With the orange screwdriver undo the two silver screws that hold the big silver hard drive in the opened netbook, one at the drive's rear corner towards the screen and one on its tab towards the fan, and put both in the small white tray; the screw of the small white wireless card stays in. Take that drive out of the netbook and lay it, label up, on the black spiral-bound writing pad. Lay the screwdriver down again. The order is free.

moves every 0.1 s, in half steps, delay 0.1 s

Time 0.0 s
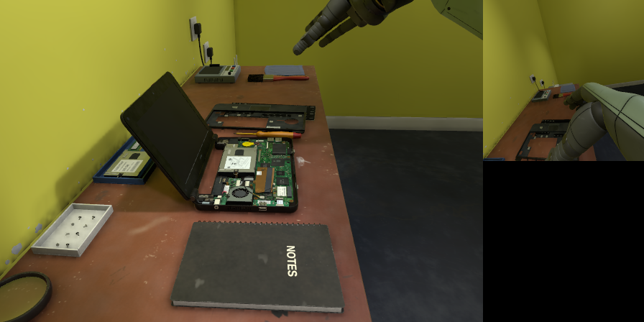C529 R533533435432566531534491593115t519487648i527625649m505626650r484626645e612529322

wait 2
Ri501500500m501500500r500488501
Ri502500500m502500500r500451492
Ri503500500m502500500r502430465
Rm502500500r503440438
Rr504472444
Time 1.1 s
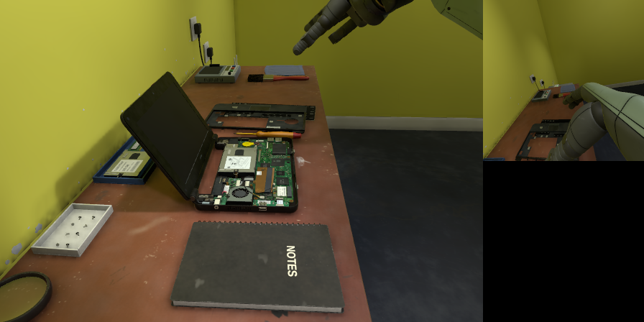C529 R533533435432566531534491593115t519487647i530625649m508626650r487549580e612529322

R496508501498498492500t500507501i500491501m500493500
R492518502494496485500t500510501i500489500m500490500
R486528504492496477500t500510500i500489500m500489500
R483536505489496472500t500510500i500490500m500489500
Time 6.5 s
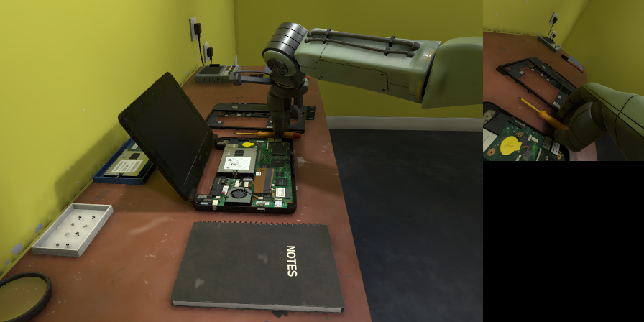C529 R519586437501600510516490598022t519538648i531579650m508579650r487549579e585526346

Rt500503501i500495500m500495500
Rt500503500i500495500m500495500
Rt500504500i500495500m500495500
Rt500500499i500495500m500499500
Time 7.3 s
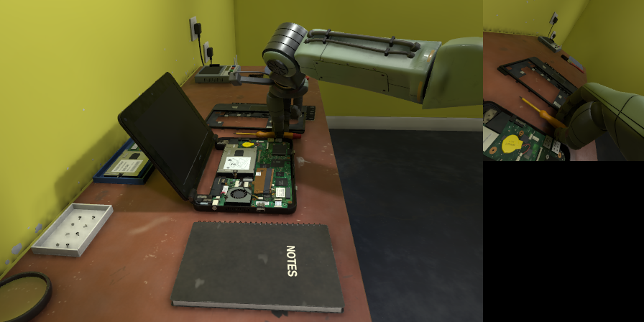C529 R519586436501599510516490598012t519541648i531572650m508571650r487549578e585526346

Ri499496498r500500496
Rm500495498r500500497
Rr500500497
Ri500496499r500501497
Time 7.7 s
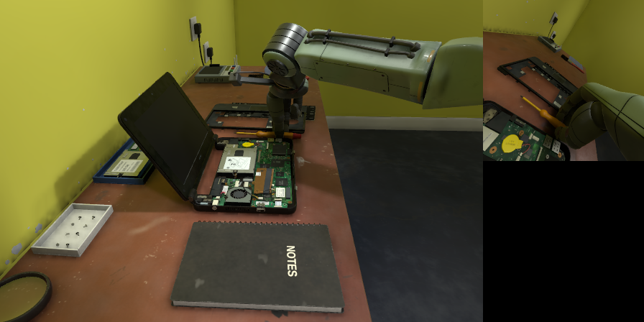C529 R519586436501599510516490598011t519542648i530572649m508571650r487549574e585526346

hold
R502502501m499495498r500501497
R506498500
R520494499r500501497
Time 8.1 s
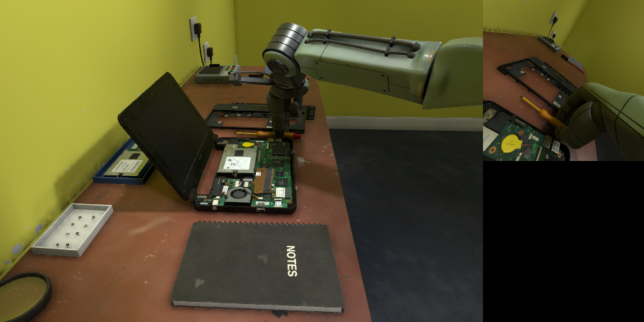C529 R520586436501599510516490598010t520542648i531572649m508571650r487550570e585526346

R534492495
R550494493
R562496492r499501499
R568500493
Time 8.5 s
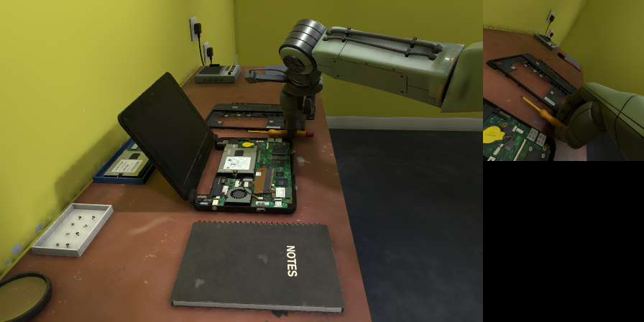C529 R528584435501599510516490598011t520542648i531572649m508571650r487551568e590527343

R570500490
R564502492
R554504492
R540504496
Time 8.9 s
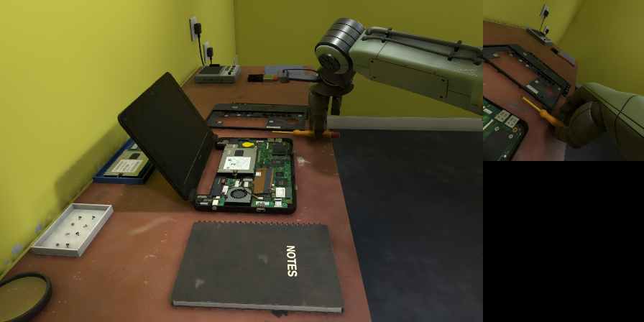C529 R543585433501599510515490598010t520542648i531572649m508571650r486552567e600529336

R524506498
R514506498
R506504498
R502502499
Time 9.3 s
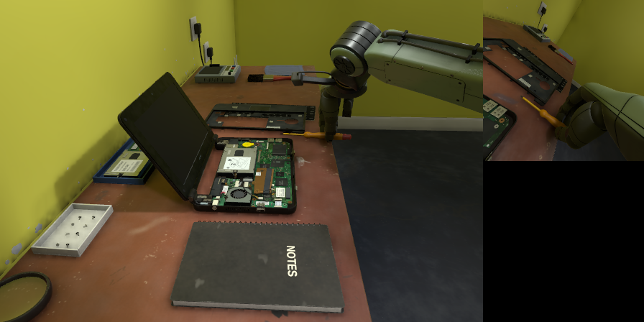C529 R548586433501599510516490598010t520542648i531572649m508571650r486552567e604529332

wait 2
Rt500504499i500498500m500497499
Rt500499500i500499500m500499500
Ri500501500m500501500
hold
Rt500499500i500502500m500502500
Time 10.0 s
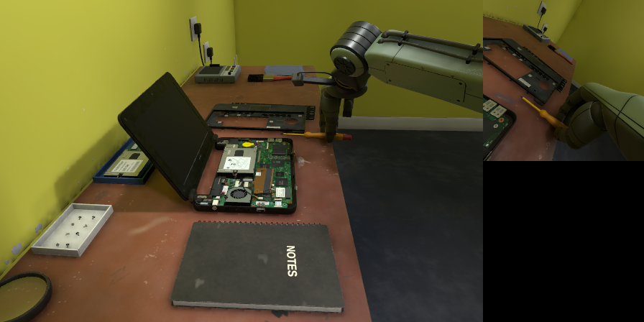C529 R548586433502599510516490598012t520541648i531572650m508572650r486552567e604529332

Ri500502500
Rt500494500i500505500m500506500r500500501
Rt500488500i500508500m500508500r500498506
Rt500487500r501497508
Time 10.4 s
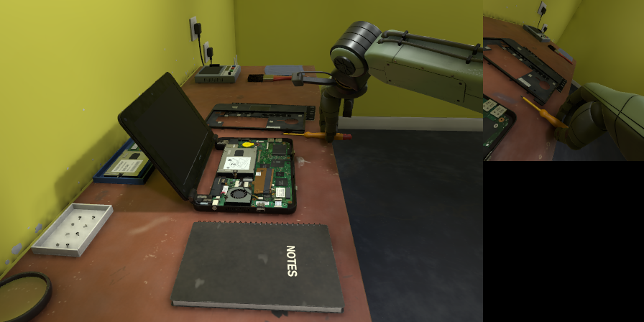C529 R548586433502599510516490598016t520540648i531575650m508575650r486552567e604529332

Rt500487501m500504500r501497508
Rr500499506
Rt500493501r500500504
R502500499r500500503
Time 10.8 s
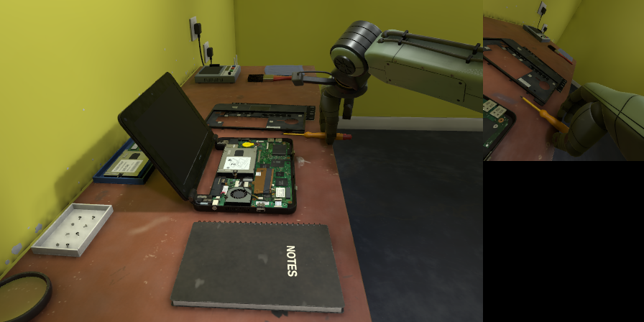C529 R548585433501599510516490598034t520529648i531582650m508582650r487548577e604529332

R502494499
R504484499t500498501r500500501
R504472499501500502500t500503500
R510470499500502506500t500506500
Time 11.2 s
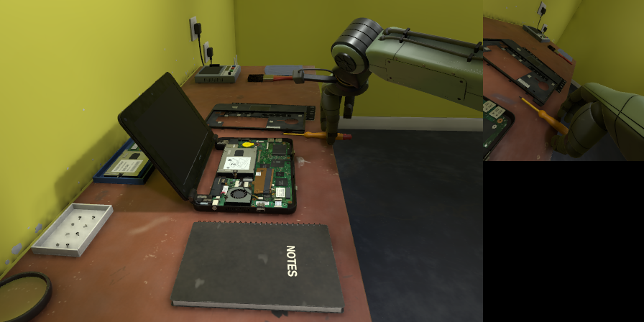C529 R548584433502599510516490598039t520524649i531582650m508582650r487548580e604529332

R518476499497506513500
R522484498495508522500
R526490497493510529500
R532494496492512531500
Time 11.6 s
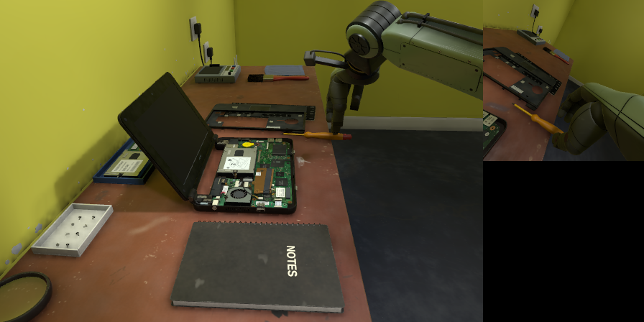C529 R551579432492599508520494598033t520530649i531582650m508582650r487548580e607529329

R532494498492512533500
R532496498492510533500
R531496498492510531500
R530498496492512531500
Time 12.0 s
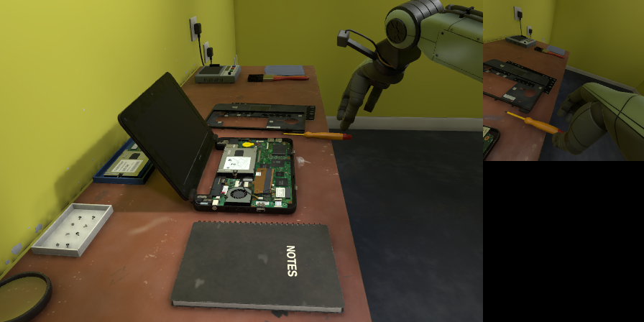C529 R557577432468595503528506596033t520530649i531582650m508582650r487548580e610529323

R528500497492512531500
R524504496492512533500
R520506497492512533500
R520512497492512531500
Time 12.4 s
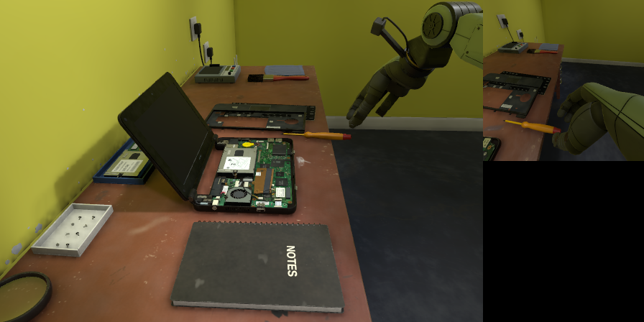C529 R562577431445584501533520592033t520530649i531582650m508582650r487548580e610529317

R518514497492512531500
R515514496492512531500
R515514496492512533500
R515514496492512533500
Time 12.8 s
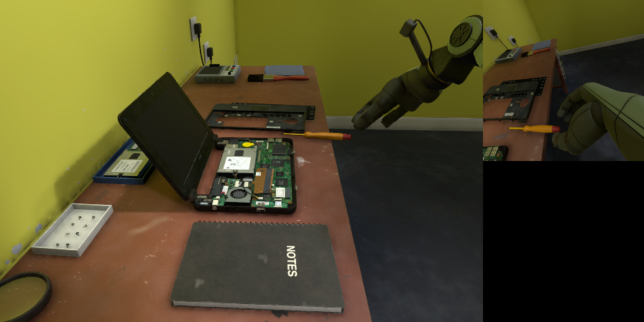C529 R565579430427568502534535587033t520530649i531582650m508582650r487548580e608528315

R515514496492512531500
R515516496492512531500
R515516496492512533500
R514516496492512533500
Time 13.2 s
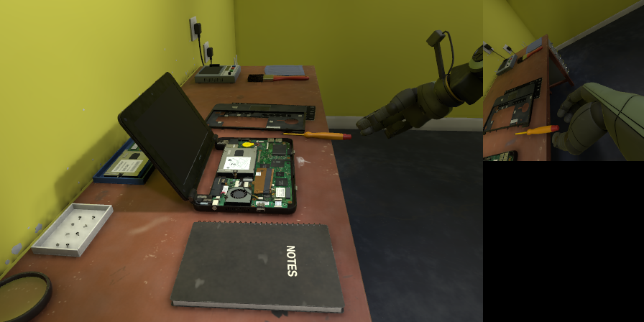C529 R568581429412548505531549582033t520530649i531582650m508582650r487548580e605528314

R510516497492512531500
R503518497492512531500
R498522499492510531500
R496522499494510531500
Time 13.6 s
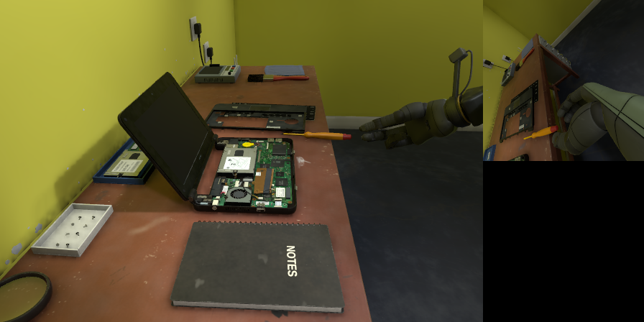C529 R570584429404525511524561576033t520530649i531582650m508582650r487548580e604528316

R496522499493512529500
R496518499492510525500
R498512499494506518500
R499506498498504509500
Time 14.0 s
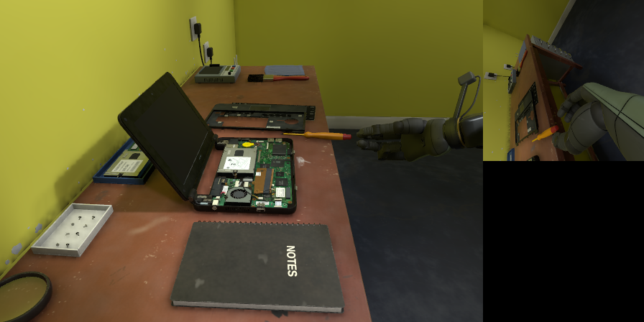C529 R568587429402504518516569571033t520530649i531582650m508582650r487548580e604529319

R499504498499502502500
hold
hold
R494500502
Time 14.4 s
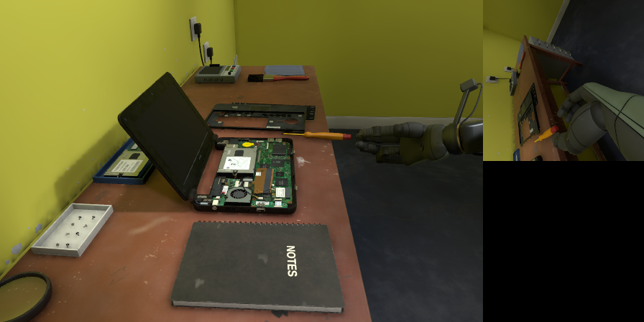C529 R568588429402500520514571569033t520530649i531582650m508582650r487548580e604529319

R488500503
R478500504
R470500506
R466498505
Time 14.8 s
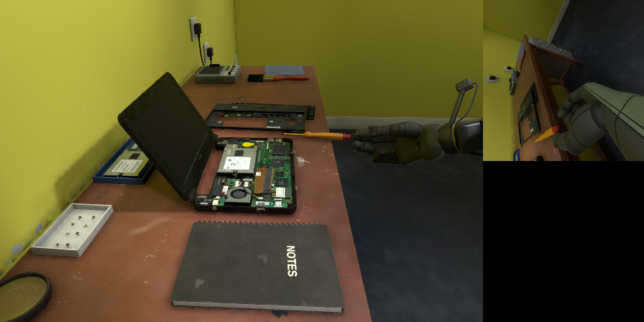C529 R566588430402500520514571569033t520530649i531582650m508582650r487548580e605529319

R466498505
R470500506
R474500505
R480500503
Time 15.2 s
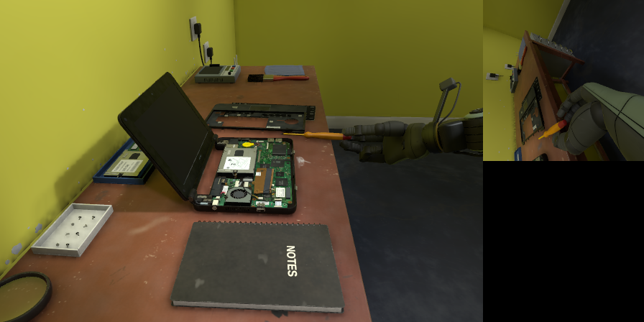C529 R558588431402500520514571569033t520530649i531582650m508582650r487548580e606529320

R486500504
R492500502
R494500502
hold
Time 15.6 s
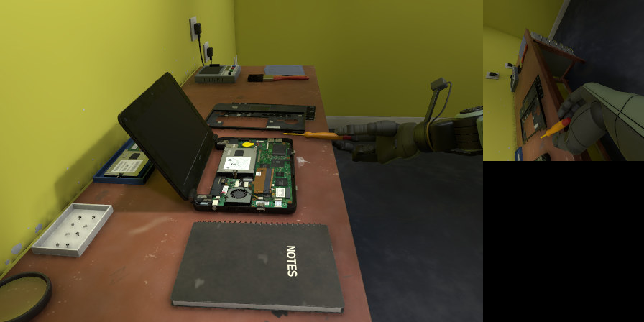C529 R555588431402500520514571569033t520530649i531582650m508582650r487548580e606529320

hold
Rt500502500i500499500m500498500
Rt500505500i500496500m500495500
Rm500495500
Rt500505500i500496500m500495500
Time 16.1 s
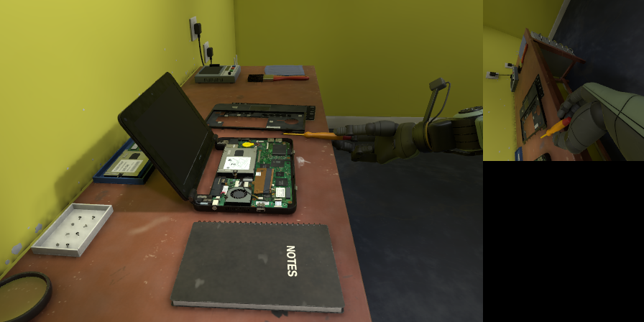C529 R555588432402500520514571569027t520533649i531580650m508579650r487548580e606529320

Rt500504500i500496500m500495500
Rt500504500i500496500m500495500
Rt500504500i500495500m500495500
Rt500505500i500495500m500495500
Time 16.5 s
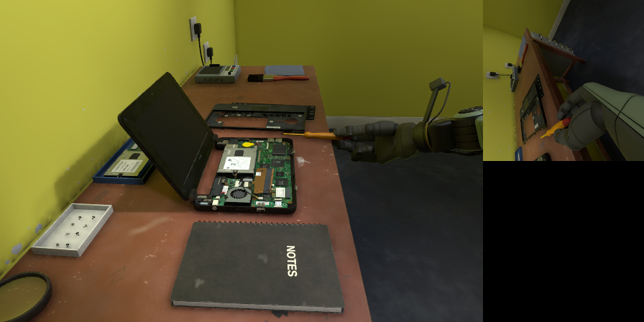C529 R555588432402500520514571569017t520538649i531575650m508573650r487548580e606529320

Rt499505500i500495500m500495500
Rt499500500i500495500m500499500
Ri500495500
Ri500495500
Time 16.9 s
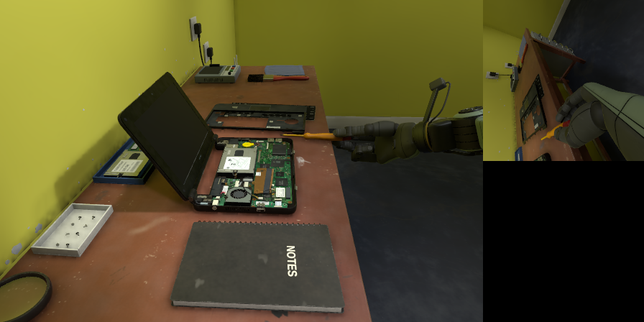C529 R555588432402500520514571569011t520540649i531569650m508570651r487548580e606529320

Ri500495500
Rt500503499i499500500m500498499
Rt501508498i499499499m500496498r500500499
Rt501512497i499497498m500494497r500500496
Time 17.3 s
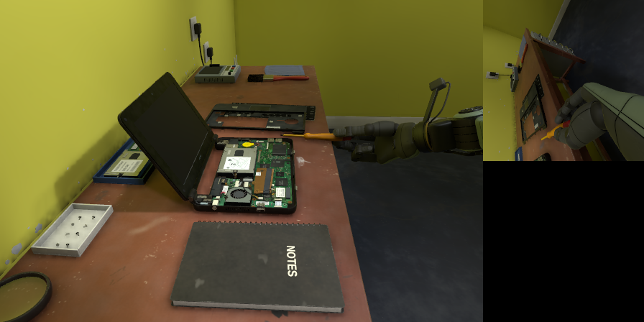C529 R555588432402500520514571569008t520540649i531565650m508570650r487548580e606529320

Rt501513496i499495498m499493497
Rm499492497r500500496
Rt499511497r500500497
Rt499510497m500491496r500500497
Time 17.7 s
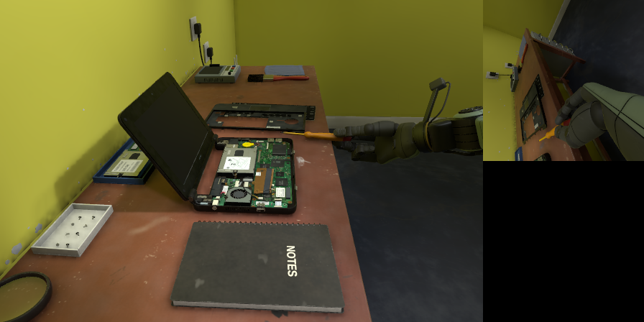C529 R555588432402500520514571569003t521544648i530562649m508570650r487548575e606529320

Rt498508498i500499500m500492497r500501497
Rt499504499i500501500m500495498r500500498
Rt500502499i500500499m500498499r500500501
Rt500500499i500500499m499500500
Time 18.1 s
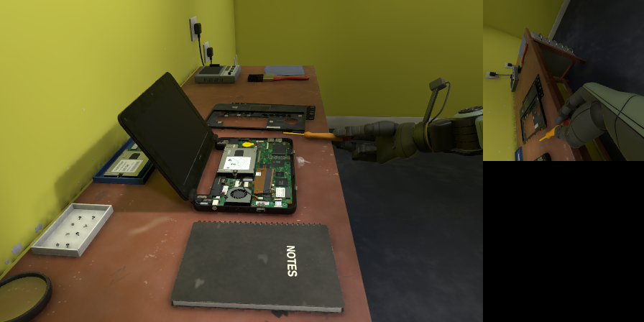C529 R555588432402500520514571569004t521543648i530563649m508570650r487549572e606529320

Ri500501500m500501500
Rt500499500
Ri500502500m500501499
Rt500497500i500504500m500503499
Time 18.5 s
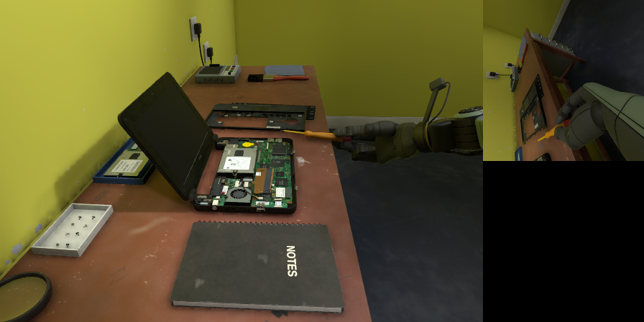C529 R555588432402500520514571569007t521542648i530563648m508572651r487549574e606529320

Rt499492500i501511501m500507499r500500502
Rt499489501i500515502m500509500r500500504
Rm500506500r500500505
Rt499497500
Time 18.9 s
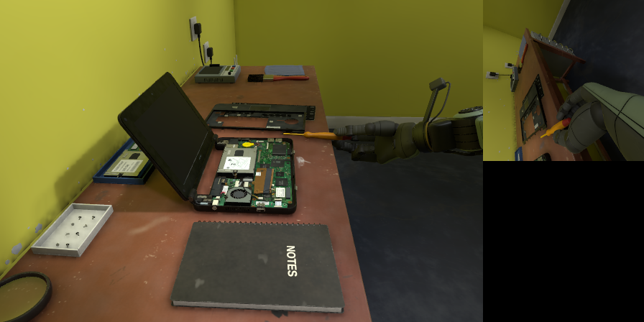C529 R555588432402500520514571569026t520533649i530576650m508580650r487548577e606529320

Ri500503500r500500502
hold
hold
hold
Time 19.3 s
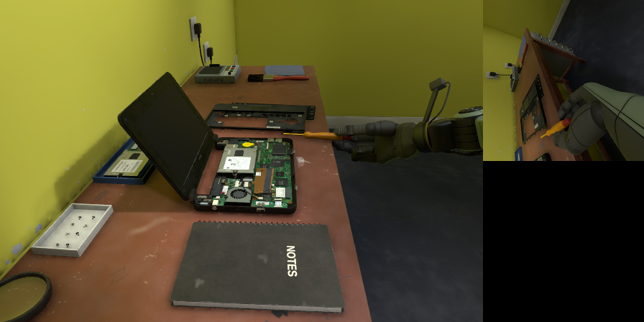C529 R555588432402500520514571569030t519532648i530581650m508581650r487548579e606529320

R499500498
R499502498t500501500i500499500m500499500
Rt500504500i500495500m500495500
Rt501507499i500497499m500497499r500500499
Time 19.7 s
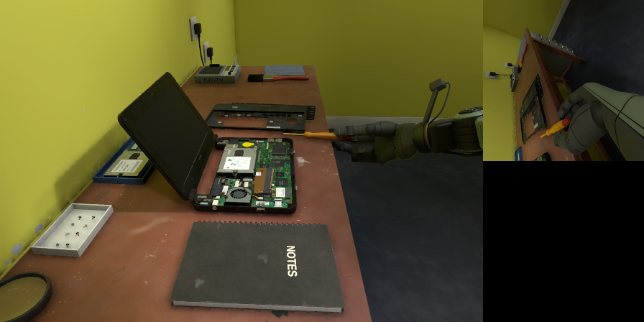C529 R554588431402500520514571569029t519533648i530580650m508580650r487548579e606529320

Rt500499500i500499500m500499500r500500501
Rt500500501i500499500m500499500
Rt500508498i500495499m500495499r500500499
Rt500499500i501500500m500499500r500499500
Rt500502500i500499500m500499500r500500499
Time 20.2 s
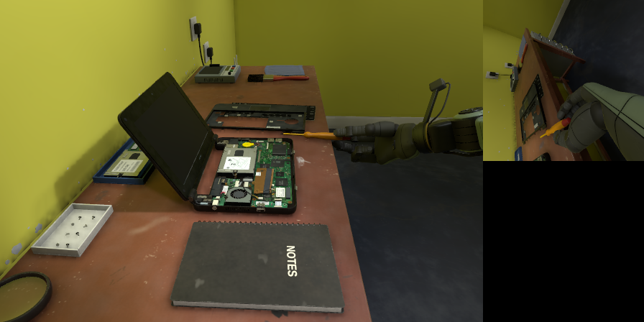C529 R554588431402500520514571569021t520537648i530576649m508576649r487548580e606529320

Rt501509498i499496499m500496499r500500498
Rt500498501i500500501m500501501r500500501
Rt500496501r500500501
hold
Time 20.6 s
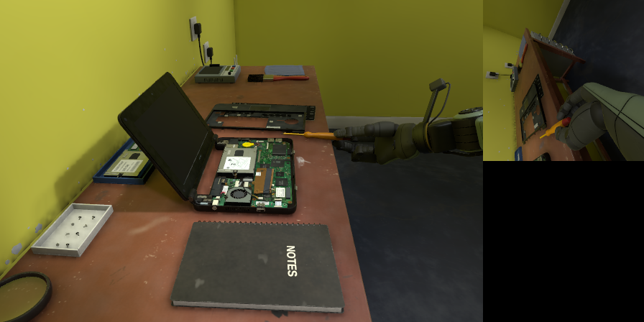C529 R554588431402500520514571569011t520543647i530573649m508573649r487548578e606529320

Ri500501500
Rt500502500i500497500m500498500
Rt500505500i500494500m500495500
Rm500494500
Rt500505500i500495500m500494500
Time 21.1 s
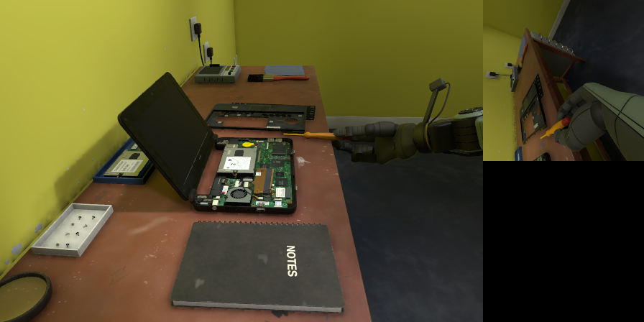C529 R554588431402500520514571569017t520538649i531573650m508574650r487548580e606529320

Rt500503499i500497499m500498499
Rt501511496i499493497m500495497r500501498
Rt501518493i498491496m500492495r500500496
Rt501513496i499493498m500494497
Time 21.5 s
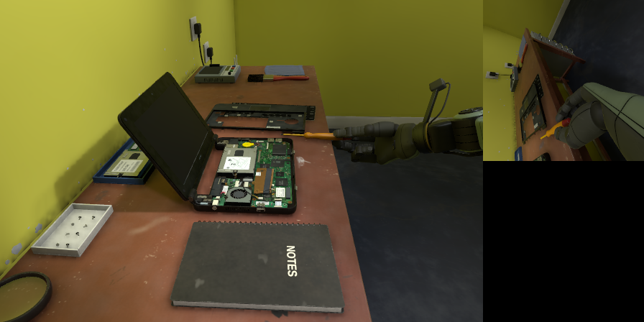C529 R554588431402500520514571569008t520542648i531568650m508570649r487548579e606529320

Rt501515495i498492498m500492497r500500497
Rt501516494i498492497r500500497
Rt501516495i498492497r500500497
Rt500514496r500501497
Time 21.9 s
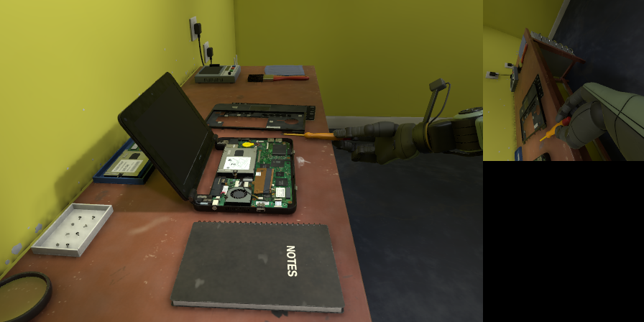C529 R554588431402500520514571569005t521544647i530567650m508569649r487549575e606529320

R500492500t500512496i499493498m499493497r500501497e500492500
R500478500r500501497e500480500
R500466500t500510497i499494498m500494497r500501497e500466500
R499456498t500509497i499495498r500501497e499460498
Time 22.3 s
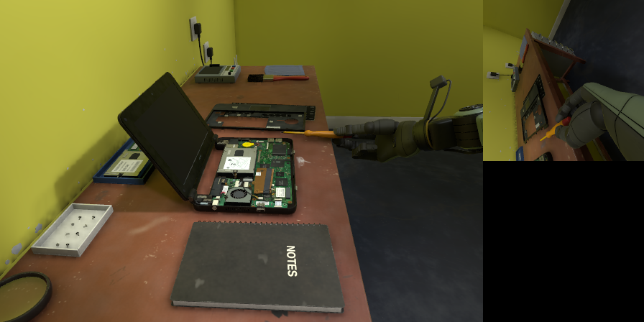C529 R554586431402500520514571569005t520544648i531567650m508569649r487550571e606527320

R499448498t500508498m500495498r500501498e501458496
R500450500t500507498i499496499r500501498e499458498
R500456500r500501499e501458502
R500458500i499497499e501458502
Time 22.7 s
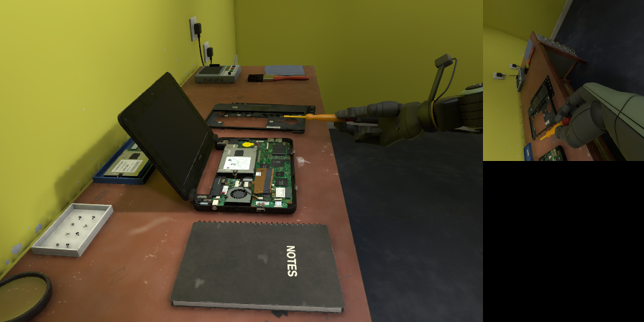C529 R554575431402500520514571569006t520544648i531567650m508570649r486551568e606518319

R500460500e501458502
R500460500t500507498m500496499e501458502
R500458500t500506498e501458502
R500458500e501458502
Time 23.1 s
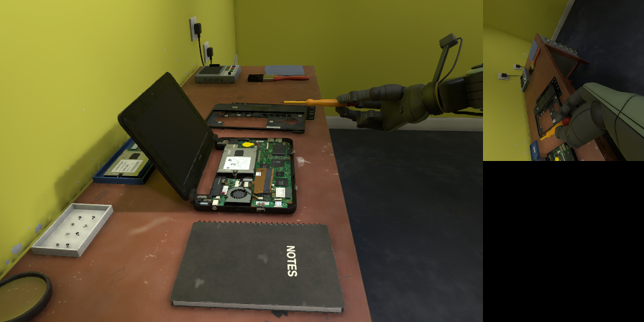C529 R554566431402500520514571569006t520544648i531567650m508570650r486551567e606508319

R500460500i499497499e501458502
R500468500t499506498m500497498e500460506
R500482500e500472506
hold
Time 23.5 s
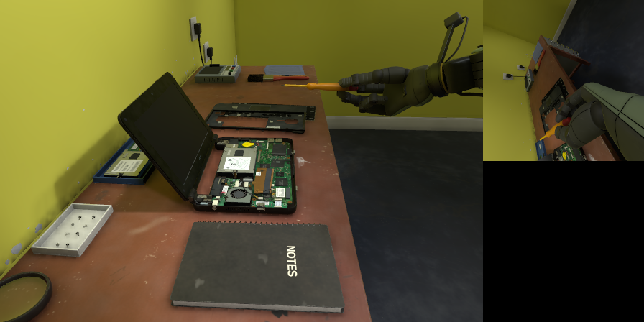C529 R554558431402500520514571569006t520543648i531567650m508569650r486551567e606499320

Rt500507498m500496498
Rt500508498i499496499m500495498
Rt500509497
hold
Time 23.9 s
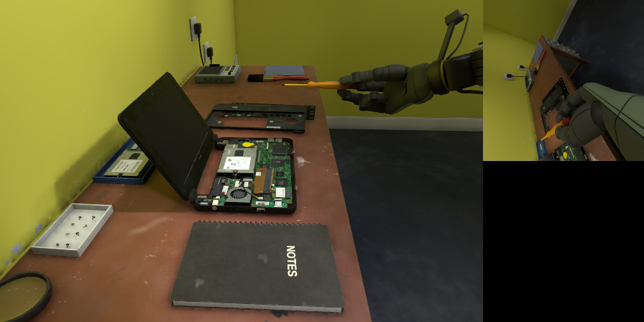C529 R554557431402500520514571569006t520543648i531567650m508570649r486551567e606498320

R495498497500498500500m500494498
R486496493499492498500
R470494489497486495500t500507498
R452490482496478491500
